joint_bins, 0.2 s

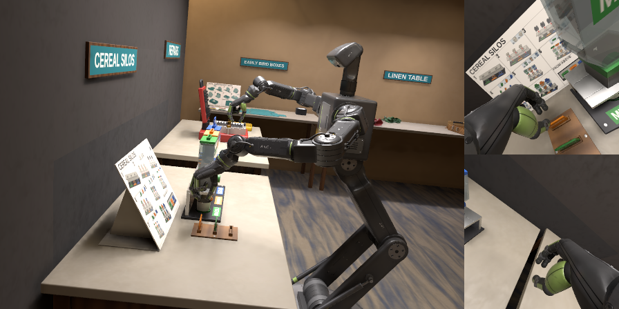R joints 101 82 -88 111 -105 70 -146, 467 -398 295, -1 0 -100, 100 -6 -1, 22, tips 15 28 124, 24 65 125, 6 66 125, -10 40 66, -22 39 60. L joints 63 65 -72 92 59 -51 33, 556 373 127, 0 0 -100, -100 1 0, 16, tips 15 -31 124, 24 -62 125, 6 -62 125, -10 -40 66, -22 -40 60. Torso joints 426. Base. Camera 473 1771 605, 0 -97 -22, -99 -2 10

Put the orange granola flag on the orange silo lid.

128 128 128 128 128 128 128 59 128 128 128 128 128 128 128 128 128 128 128 128 128 128 128 118 126 126 118 125 142 125 42 128 128 128 128 128 128 128 128 128 128 128 128 128 128 128 128 128 128 128
